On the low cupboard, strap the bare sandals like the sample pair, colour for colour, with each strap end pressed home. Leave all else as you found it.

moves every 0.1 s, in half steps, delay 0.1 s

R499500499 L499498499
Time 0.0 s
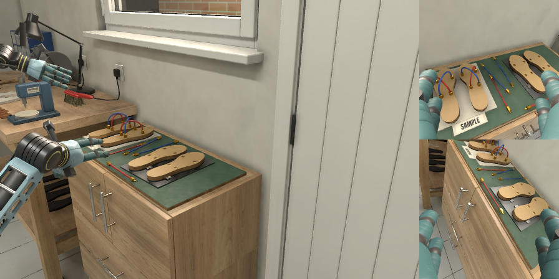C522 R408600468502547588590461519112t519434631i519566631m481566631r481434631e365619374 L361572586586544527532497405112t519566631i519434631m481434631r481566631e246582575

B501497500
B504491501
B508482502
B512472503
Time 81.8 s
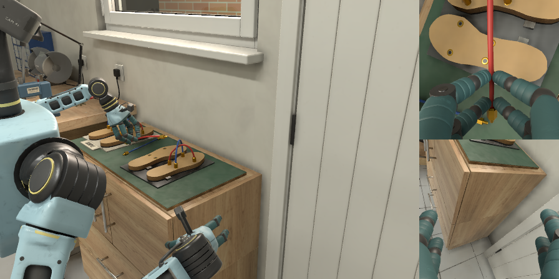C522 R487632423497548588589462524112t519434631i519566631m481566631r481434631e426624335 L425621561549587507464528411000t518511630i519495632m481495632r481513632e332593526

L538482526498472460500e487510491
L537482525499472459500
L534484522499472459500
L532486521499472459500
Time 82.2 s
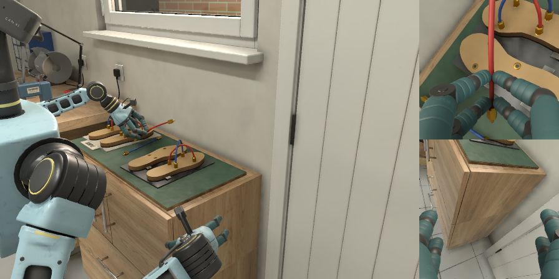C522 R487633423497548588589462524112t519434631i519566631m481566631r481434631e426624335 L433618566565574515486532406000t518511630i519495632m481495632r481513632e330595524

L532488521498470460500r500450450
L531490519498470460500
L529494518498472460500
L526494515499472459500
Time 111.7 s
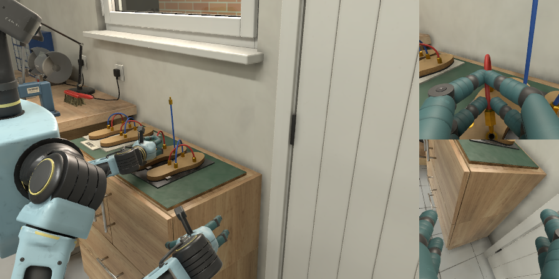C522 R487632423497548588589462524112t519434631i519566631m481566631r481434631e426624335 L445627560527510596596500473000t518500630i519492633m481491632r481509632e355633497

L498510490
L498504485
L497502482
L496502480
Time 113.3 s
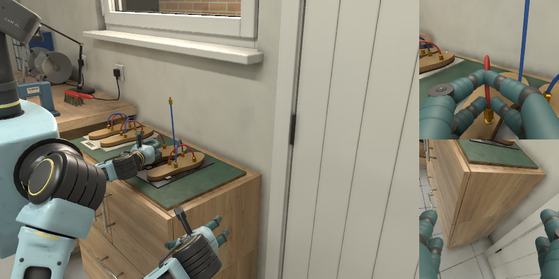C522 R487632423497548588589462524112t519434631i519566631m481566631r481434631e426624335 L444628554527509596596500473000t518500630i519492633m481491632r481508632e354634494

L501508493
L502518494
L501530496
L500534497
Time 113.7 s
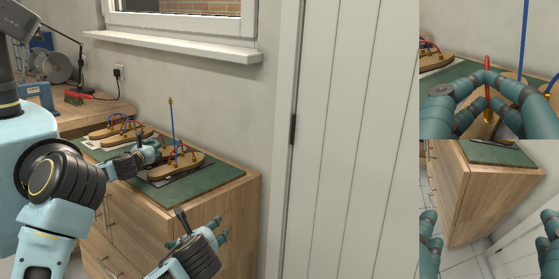C522 R487632423497548588589462524112t519434631i519566631m481566631r481434631e426624335 L444629554527509596596500473000t518500630i519492633m481491632r481508632e355635493

L500536497
L501534499
Lr500451448
hold
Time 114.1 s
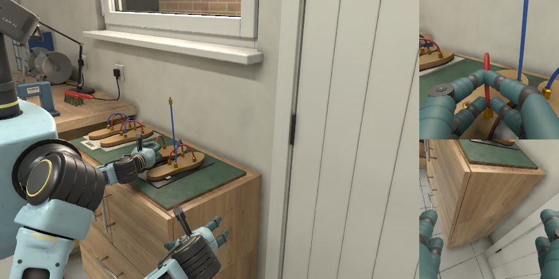C522 R487632423497547588589462524112t519434631i519566631m481566631r481434631e426624335 L444631554527508596596500473000t518500630i519492633m481491632r481508632e355635493

hold
hold
L500510497
L498496496
L498490496
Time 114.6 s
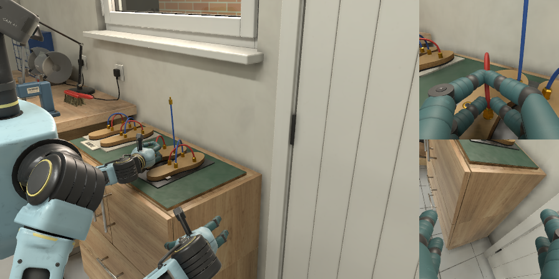C522 R487632423497548588589462524112t519434631i519566631m481566631r481434631e426624335 L444630554527508596596500473000t518500630i519492633m481491632r481508632e355635493

L500486494
L498488493
hold
hold
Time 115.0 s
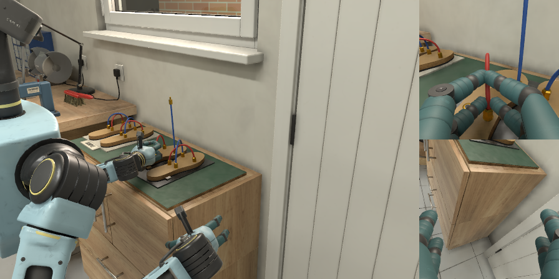C522 R488633424497548588589462524112t519434631i519566631m481566631r481434631e426624335 L445630554527510596596501473000t518500630i519492633m481491632r481508632e355635493

hold
hold
hold
hold
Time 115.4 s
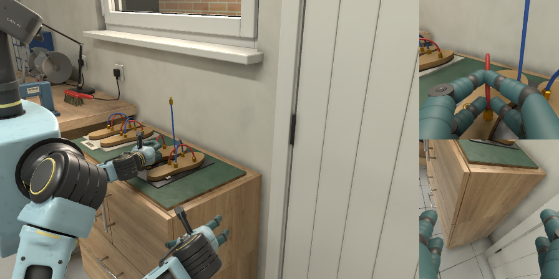C522 R487632424497548588589462524112t519434631i519566631m481566631r481434631e426624335 L444630554527510596596500473000t518500630i519492633m481491632r481508632e354635493

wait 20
Lt500466470i500549446m500550447r500451449
Lt500475480i500542463m500542463r500459465
Lt500497495i500517488m500518488r500483489
Lt500514500i500494498m500495498r500505499
Lt500514501i500491499m500492498r500509499
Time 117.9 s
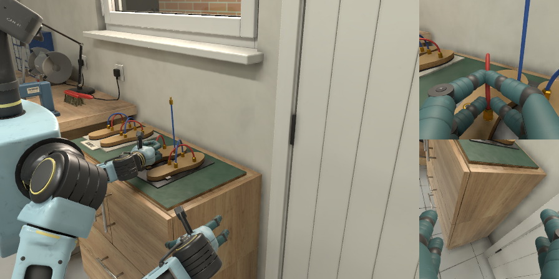C522 R487632423497548588589462524112t519434631i519566631m481566631r481434631e426624335 L444630554527510596596500473000t518502630i519493632m481491632r481508632e354635493

Lm500492499r500510500
Lm500495500r500507500
Lr500502500
Lm500500501
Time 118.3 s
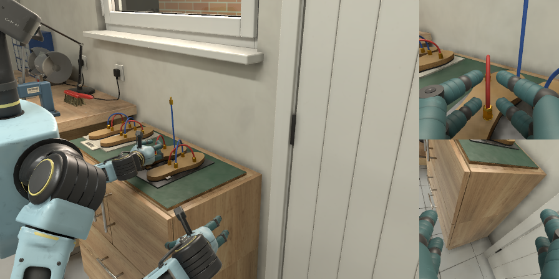C522 R487632423497548588589462524112t519434631i519566631m481566631r481434631e426624335 L444629553527510596596500473015t518516631i519485631m481483631r481517631e354635492

Li500499500
L497496497m500501500
L495490485e499498501
L493478472t500506500i500494500m500495500r500505500
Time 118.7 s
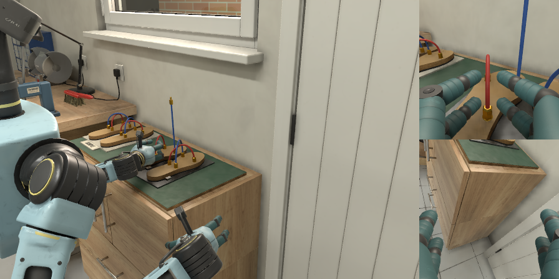C522 R487633423497548588589462524112t519434631i519566631m481566631r481434631e426624335 L444629553527510596596500473016t518516631i519484631m481483631r481517631e355635492

L494458468496506504500m500494500
L497438473493516507500
L501426490489524512500e486486531
L505424507487532515500e486476546
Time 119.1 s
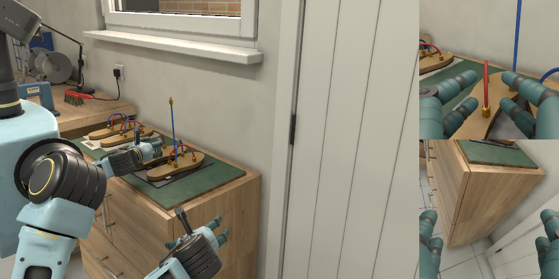C522 R487633423497548588589462524112t519434631i519566631m481566631r481434631e426624335 L444623549530513595595502470027t518522631i519479631m481478631r481521631e354635493

L507426519484536518500e488470556
L507428525483538519500e489464560
L506430527483540519500e493458566
L506432527483540517500e494454567
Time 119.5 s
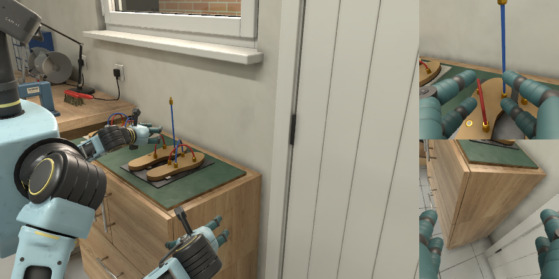C522 R487632423497548588589462524112t519434631i519566631m481566631r481434631e426624335 L445611551545525586587507452028t518522631i519478631m481477631r481522631e352630501

L505436528483540517500e495450565
L503436527483540517500e498446562
L500438527483540519500
L499440526483538519500
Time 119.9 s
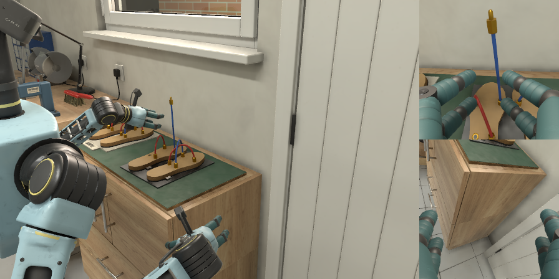C522 R487632423497548588589462524112t519434631i519566631m481566631r481434631e426624335 L447601556560538571573510433028t518522631i519478631m481477631r481522631e351622512

L497442524481538518500
L496442523481540518500
L494444519481540518500
L493444517483540517500
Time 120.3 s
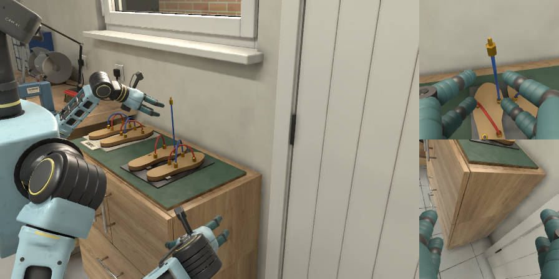C522 R487632423497548588589462524112t519434631i519566631m481566631r481434631e426624335 L447592560568552552556509417028t518522631i519478631m481477631r481522631e353613521

L494448516483538517500
L497452513483538517500
L502458510483538517500
L506464508485534516500
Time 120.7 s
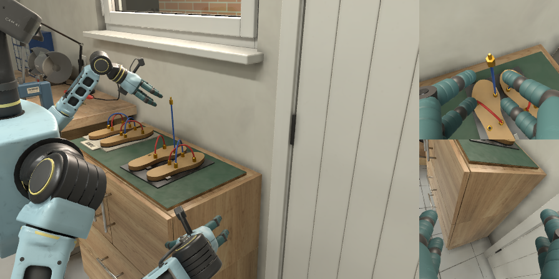C522 R487632423497548588589462524112t519434631i519566631m481566631r481434631e426624335 L446583563571564530535505406028t518522631i519478631m481477631r481522631e358603527

L506476505489524512500
hold
hold
hold
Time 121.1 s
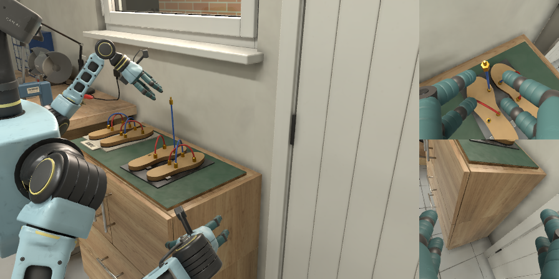C522 R487633423497548588589462524112t519434631i519566631m481566631r481434631e426624335 L447579564569571513519500402028t518522631i519478631m481477631r481522631e364596530

hold
hold
L512510505499500499500
L526524513496500499500
L541536517494500498500
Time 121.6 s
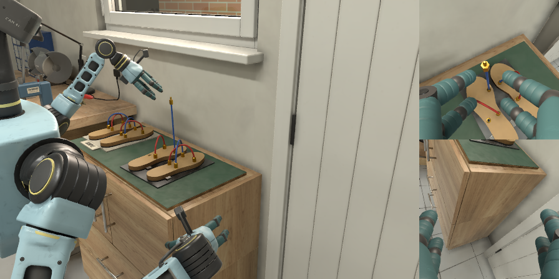C522 R487632423497548588589462524112t519434631i519566631m481566631r481434631e426624335 L448579564569571513519499402028t518522631i519478631m481477631r481522631e364596530

L549542517
L550540513
L549536508499500499500
L543528506
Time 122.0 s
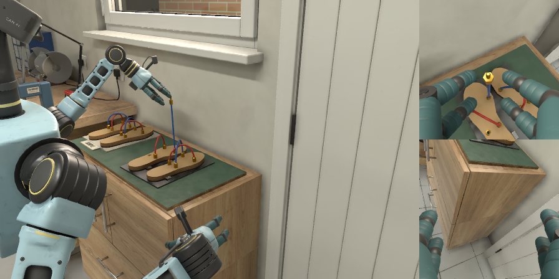C522 R487632423497548588589462524112t519434631i519566631m481566631r481434631e426624335 L455586567570571511519496402028t518522631i519478631m481477631r481522631e369597529

L534520504
L521512500
hold
hold
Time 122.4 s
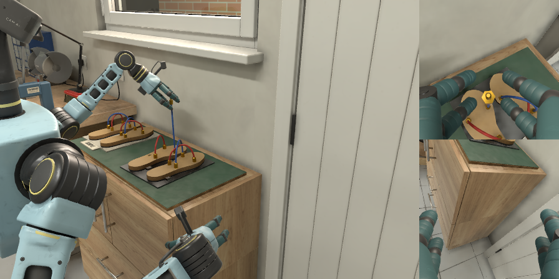C522 R487632423497548588589462524112t519434631i519566631m481566631r481434631e426624335 L462590568570571510519496402028t518522631i519478631m481477631r481522631e373597528

hold
L500500500501500501500t500495500i500505500m500505500r500496500
L501500501
Lt500495500m500505500r500496500
Lt500495500i500505500m500505500r500496500
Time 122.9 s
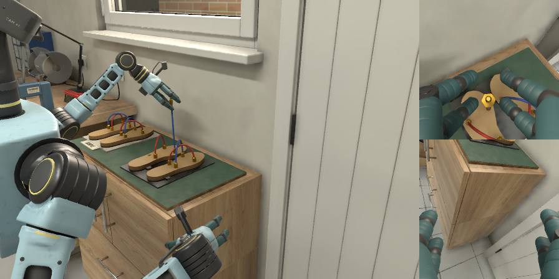C522 R487632423497548588589462524112t519434631i519566631m481566631r481434631e426624335 L462590569570571511519496402022t518519631i519481631m481480631r481520631e373597528

Lt500495500i500505500m500505500r500496500
Lt500495500i500505500m500505500r500496500
Lt500495500i500505500m500505500r500496500
Lt500495500i500505500m500505500r500496500
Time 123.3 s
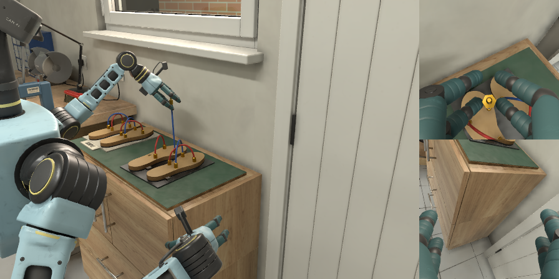C522 R487632423497548588589462524112t519434631i519566631m481566631r481434631e426624335 L463590569570571511519496402011t518513631i519486631m481486631r481515631e373597528

Lt500495500i500505500m500505500r500496500
L496498499501500499500t500495500i500505500m500505500r500496500
L478500494504500490500t500495500i500505500m500505500r500496500
L458504490504500480500t500495500i500505500m500506500r500495500
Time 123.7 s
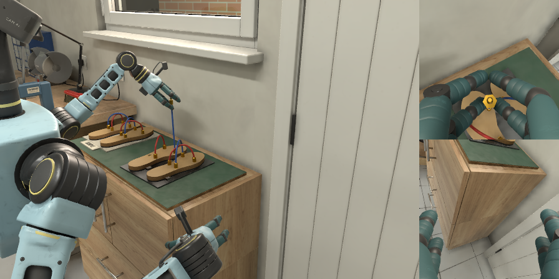C522 R487632423497548588589462524112t519434631i519566631m481566631r481434631e426624335 L462590569570571511519497402000t518507631i519491631m481491631r481512631e373597528

L435512486507500468500t500494500i500506500m500507500
L422520482508500464500i500507499m500508499r500494499
L414532480508500464500t500496498i500505498m500506497r500495498
L415540478508500467500t500492496i500512495m500512495r500488496
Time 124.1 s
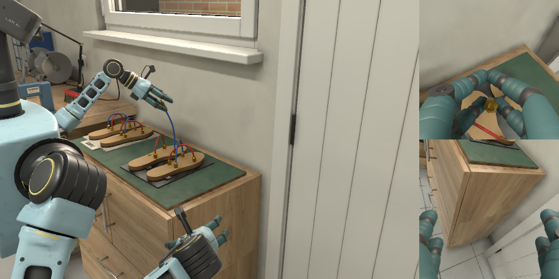C522 R487632423497548588589462524112t519434631i519566631m481566631r481434631e426624335 L454592567580559513519497402000t518504633i519492633m481493633r481512633e361607525

L419552479507500471500t500487494i500519491m500519491r500481492
L427562480508500473500t500483491i500524487m500525486r500475488
L438574483507498474500
L448584486507498474500
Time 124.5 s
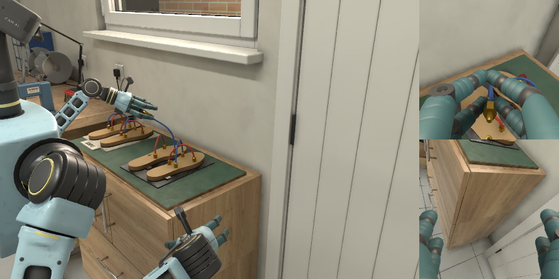C522 R487632423497548588589462524112t519434631i519566631m481566631r481434631e426624335 L441599563589543516518499402000t518503632i519493633m481493633r481512632e344619514

L468592491507498474500
L490596496507498474500
L514588502507498474500
L531576504504498477500
